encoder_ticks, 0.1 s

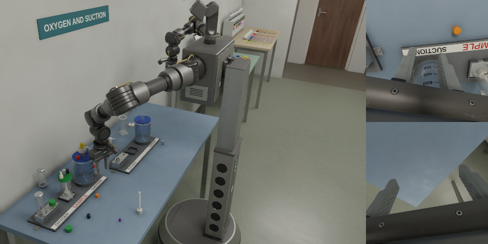R joints 109 53 -118 133 -73 0 -65, 389 -339 283, 0 0 -100, 78 -63 0, 98. L joints 86 73 -123 101 -54 -8 96, 371 533 119, 0 -1 -100, 33 94 0, 34. Torso joints 885. Base. Camera -400 1608 1052, 30 -84 -46, -93 -36 6
3287,2656,703,3559,1216,2045,1314,98,3022,2883,652,3202,1437,1959,3144,34,885,0,0,2048

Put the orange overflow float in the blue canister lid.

3286,2655,703,3557,1216,2046,1313,98,2952,2878,652,3076,1510,2011,3122,34,885,0,0,2048
